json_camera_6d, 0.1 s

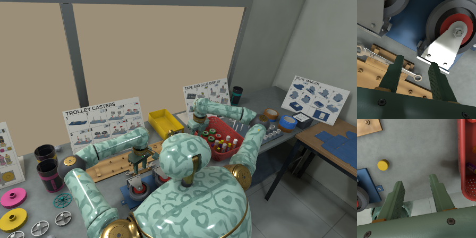R 94 101 1175, -11 81 58, 83 -25 50, 40. L -189 245 1046, -10 82 57, -64 38 -67, 40. Base. Camera 926, 10 -81 -58
{"right": {"position": [0.094, 0.101, 1.175], "rotation": [-0.543, -0.538, 0.645, 0.833, -0.246, 0.496], "gripper": 0.040}, "left": {"position": [-0.189, 0.245, 1.046], "rotation": [0.762, 0.433, -0.482, -0.639, 0.385, -0.666], "gripper": 0.040}, "base": [0.000, 0.000, 0.000]}

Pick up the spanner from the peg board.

{"right": {"position": [0.094, 0.101, 1.174], "rotation": [-0.543, -0.538, 0.644, 0.833, -0.246, 0.496], "gripper": 0.040}, "left": {"position": [-0.191, 0.236, 1.059], "rotation": [0.912, 0.306, -0.273, -0.398, 0.495, -0.772], "gripper": 0.040}, "base": [0.000, 0.000, 0.000]}
